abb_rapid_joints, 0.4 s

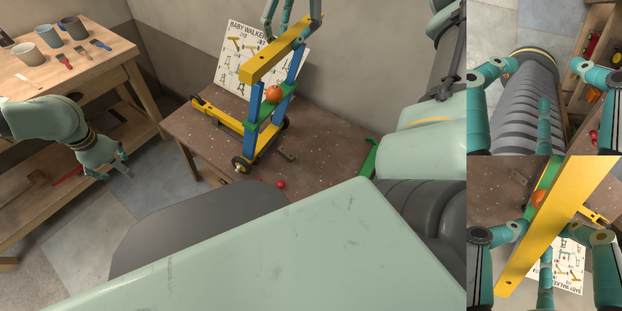R joints 116 50 -85 99 -126 145 145, 447 -291 442, -1 0 -100, 86 51 -1, 34, tips 0 -30 146, 18 14 144, -18 14 145. L joints 105 41 -125 113 112 -73 -111, 452 217 148, 0 -1 -100, 94 -33 0, 70, tips 0 43 147, 37 -21 146, -36 -21 147. Torso joints 389. Base. Camera 90 -25 648, 48 -19 -86, -37 -93 0
T_ROB_R: MoveAbsJ [116.2,50.3,-85.0,99.1,-126.5,145.5,145.2], vmax, fine, tool0;
T_ROB_R: g_MoveTo 34.4;
T_ROB_R: Set_thumb [0.0,-29.5,146.2];
T_ROB_R: Set_index [18.2,14.0,144.5];
T_ROB_R: Set_middle [-18.4,14.0,144.7];
T_ROB_L: MoveAbsJ [105.2,40.9,-125.1,112.9,111.6,-73.3,-110.9], vmax, fine, tool0;
T_ROB_L: g_MoveTo 69.6;
T_ROB_L: Set_thumb [0.0,43.4,147.0];
T_ROB_L: Set_index [37.3,-21.4,146.4];
T_ROB_L: Set_middle [-36.5,-21.0,146.6];
Set_torso [389.3];
Set_base [0.0,0.0,0.0];

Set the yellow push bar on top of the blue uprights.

T_ROB_R: MoveAbsJ [114.0,50.9,-84.1,100.4,-126.6,144.2,146.7], vmax, fine, tool0;
T_ROB_R: g_MoveTo 19.7;
T_ROB_R: Set_thumb [0.0,-19.9,143.1];
T_ROB_R: Set_index [14.4,8.7,142.6];
T_ROB_R: Set_middle [-14.6,8.6,142.8];
T_ROB_L: g_MoveTo 70.2;
T_ROB_L: Set_thumb [0.0,43.7,147.0];
T_ROB_L: Set_index [37.4,-21.3,146.3];
T_ROB_L: Set_middle [-36.7,-21.1,146.7];
Set_base [0.1,0.1,0.0];
